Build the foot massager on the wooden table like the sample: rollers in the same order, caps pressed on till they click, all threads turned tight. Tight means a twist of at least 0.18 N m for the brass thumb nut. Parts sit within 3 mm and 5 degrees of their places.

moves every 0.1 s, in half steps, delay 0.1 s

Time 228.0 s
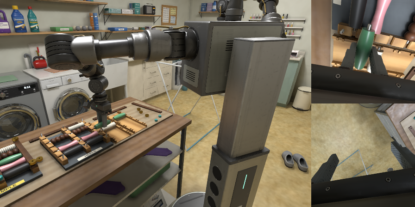C523 R593535542500600500407500464110e655461557 L430622460498600498425500566028e424524409

L404508491493500508500
L414516491495500507500
L438526495497500505500
L465530497
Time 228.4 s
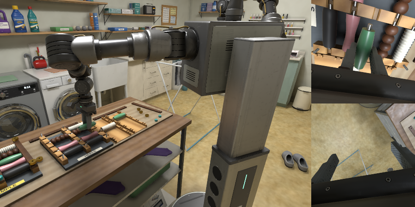C523 R593535542500600500407500464110e655461557 L410626458494600494425500566028e423524411

L486520501
L498506500
hold
hold
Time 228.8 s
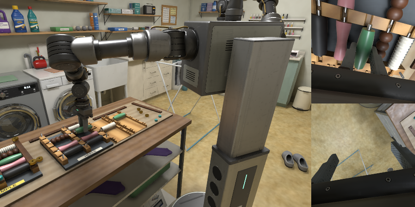C523 R593535542500600500407500464110e655461557 L408628458494600494425500566028e422525413

hold
L502512502
L503522504
L502528502505500495500
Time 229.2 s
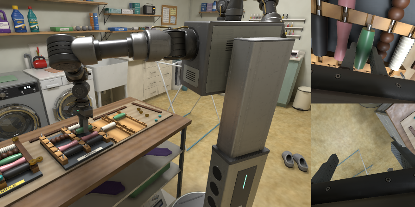C523 R593535542500600500407500464110e655461557 L409630458494600494425500566028e422525414

L502524500510500490500
L502518500511500492500
L500512500507500494510
L500506500504500497507
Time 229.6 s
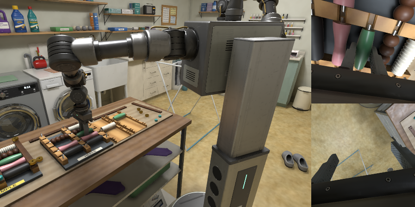C523 R593535541500600500407500464110e655461557 L409635458499600500425500566028e422526413

hold
hold
hold
hold
hold
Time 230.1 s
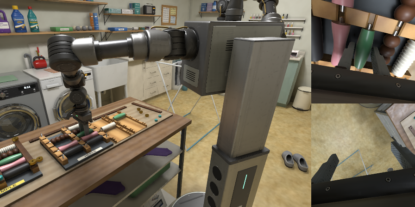C523 R593535542500600500407500464110e655461557 L409635458500600500425500566035e422526413

hold
L500480500
L500460500
L500448500
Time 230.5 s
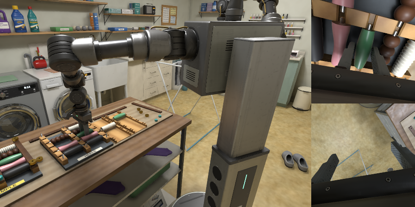C523 R593535542500600500407500464110e655461557 L409634458500600500425500566035e423526412

L505450503500500500509
L521460530
L539474561
L552488585
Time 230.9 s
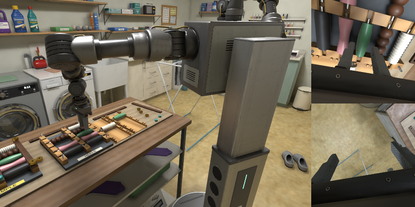C523 R593535541500600500407500464110e655461557 L411624462500600501425499566044e423524412

L556494593
L558498592
L560500592
L559502588e491508596
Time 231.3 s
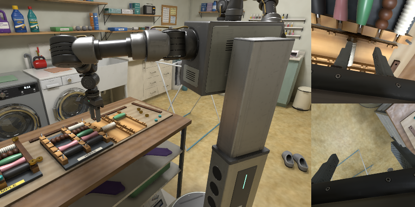C523 R593535542500600500407500464110e655461557 L422622480500600500425500566044e420527428

L558500590
L558498592
L558500592
L557506588
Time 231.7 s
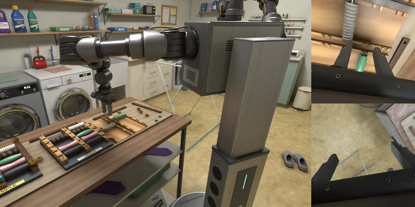C523 R593535542500600500407500464110e655461557 L434623498500600500425500566044e420528447

L551514579
L536524556
L521530530
L506522511
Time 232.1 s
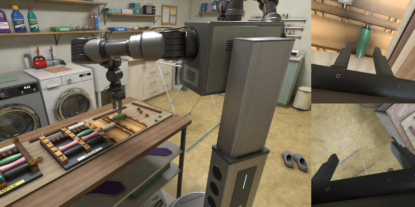C523 R594535542500600500407500464110e655461557 L443626512500600500425500566044e422532461

hold
hold
hold
hold
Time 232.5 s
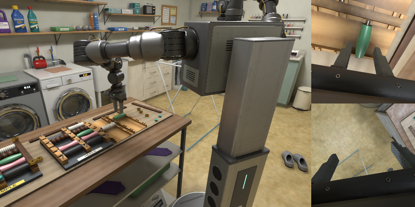C523 R593535542500600500407500464110e655461557 L443628512500600500425500566044e423533462

L500518502
L500536500e504510509
L502548498e507518513
L500542500
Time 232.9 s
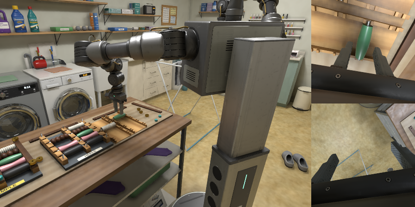C523 R593535542500600500407500464110e655461557 L443633513500600500425500566044e423535463

L500530500
L500516502
hold
hold
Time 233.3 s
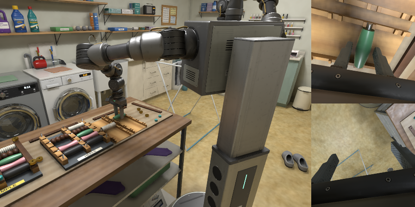C523 R593535542500600500407500464110e655461557 L443638513500600500425500566044e424537464

hold
L500500500500500500460
L500500500500500500460
L500502500500500500460
L500500500500500500468
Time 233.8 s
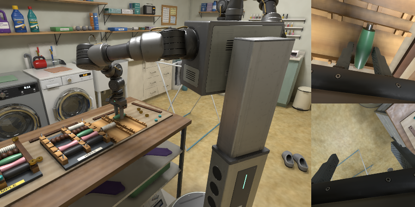C523 R593535542500600500407500464110e655461557 L443638513500600500425500566028e424537464

hold
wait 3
L500476500
L497450496
L486428482
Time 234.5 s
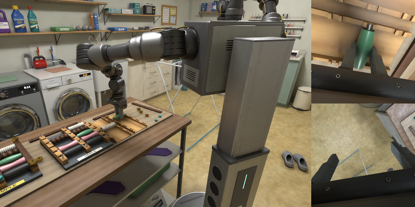C523 R593535542500600500407500464110e655461557 L443637513500600500425500566028e424537464

L473424461
L456442434
L441466412
L433488402
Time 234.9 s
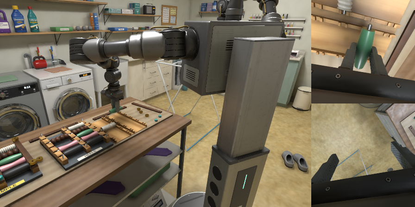C523 R594535542500600500407500464110e655461557 L439624506500600501425499566028e421529454

L430496400
L433500402
L433500404
L433498402
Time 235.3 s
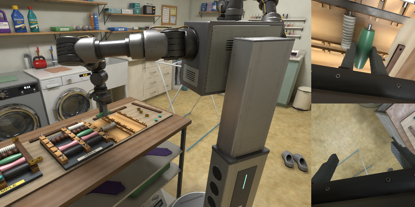C523 R593535542500600500407500464110e655461557 L425622486500600501425500566028e419527432

L433500402498500502500
L431500402497500505500
L430500400495500505500
L431498402495500505500
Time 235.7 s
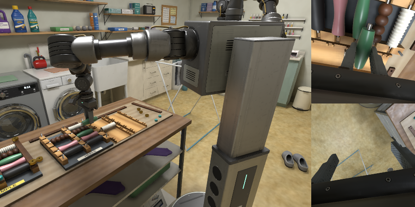C523 R593535542500600500407500464110e655461557 L409622464499600499425500566028e423524412

L433498404493500506500
L436504407493500508500
L439514413493500508500e512500471
L454524436e507504486
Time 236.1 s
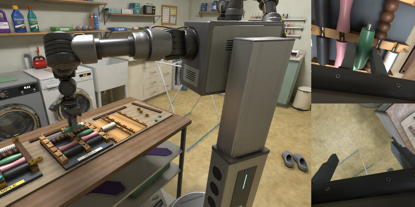C523 R593535542500600500407500464110e655461557 L396623445495600495425500566028e426522403

L471530461e502508500
L488520484
L497508496
hold
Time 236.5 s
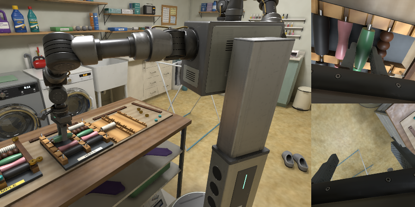C523 R593535542500600500407500464110e655461557 L391628438494600494425499566028e426523403

hold
hold
L502512502
L505524503500500498500
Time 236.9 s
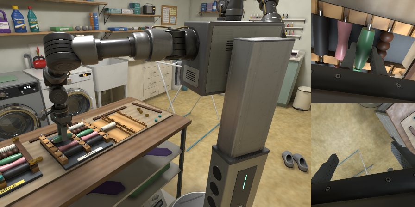C523 R593535542500600500407500464110e655461557 L391628438494600494425499566028e426523403

L503528504505500495500
L500522502511500492500
L500518500511500492500
L500512500507500494510
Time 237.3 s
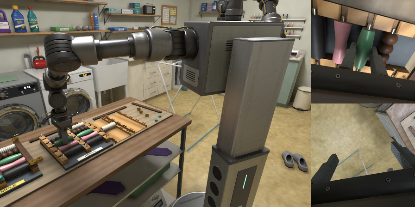C523 R593535542500600500407500464110e655461557 L391633438498600498425500566028e425524405

L500506500504500497507
hold
hold
hold
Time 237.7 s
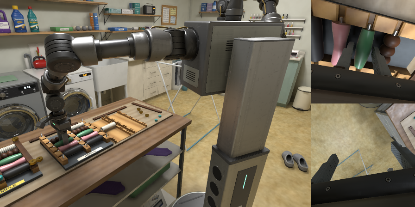C523 R593535542500600500407500464110e655461557 L391635438500600500425499566035e425524406

hold
hold
hold
L500480500
L500460500
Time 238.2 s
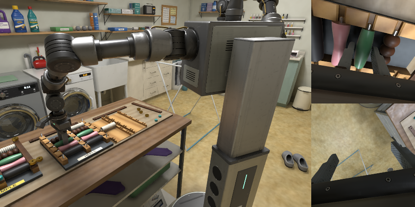C523 R593535542500600500407500464110e655461557 L391634438500600500425499566035e425524405

L502448498
L507450503500500500509
L530460528
L557474558
